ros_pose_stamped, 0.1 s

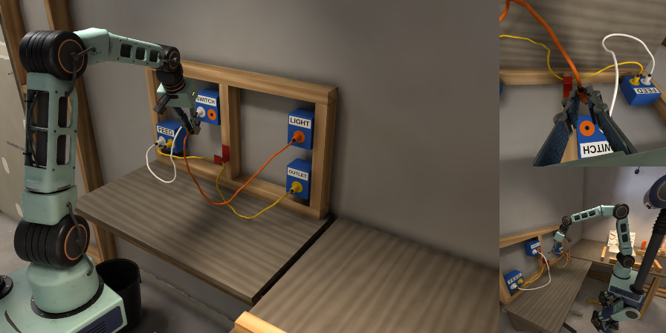R 584 201 273, 44 19 -88, -41 91 -1, 16. Camera -233 -777 776, 66 60 -45, 66 -75 -1
pose: {position: {x: 0.5837, y: 0.2007, z: 0.2735}, orientation: {x: -0.202, y: 0.948, z: 0.048, w: 0.240}}
gripper: {position: 0.0160}

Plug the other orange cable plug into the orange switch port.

pose: {position: {x: 0.6087, y: 0.2172, z: 0.2860}, orientation: {x: -0.126, y: 0.961, z: 0.031, w: 0.246}}
gripper: {position: 0.0000}
